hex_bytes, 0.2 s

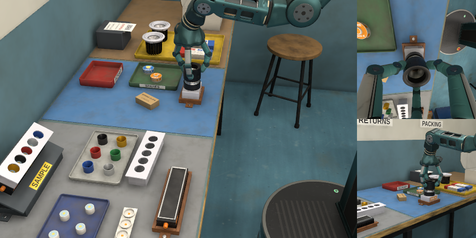R 43 637 1145, 9 99 -7, 76 -12 -64, 49, tips 0 -33 151, 28 16 151, -29 17 152. Base. Camera 736, 0 59 81, 100 0 0

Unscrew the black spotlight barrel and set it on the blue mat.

7FE7FF7F0800800800C49800800800800800800800800800800800800
